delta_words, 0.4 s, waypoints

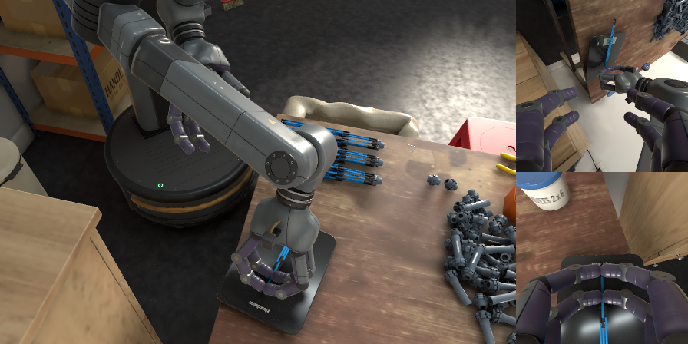R 20 715 305, -23 86 -46, -90 0 44, 0, tips 22 -9 155, 22 7 156, -22 10 156, -22 -9 155. L -74 558 524, 26 55 -79, 77 -61 -17, 79, tips 22 49 176, 22 -49 176, -22 -49 176, -22 49 176. Camera 760, 1 78 62, 100 -1 0

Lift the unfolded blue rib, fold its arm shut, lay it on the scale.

R down 15 tipnear 2 tipleft 1t500501499i500497499m500498499r500502499 L open 1t500500500i500500500m500500500r500500500
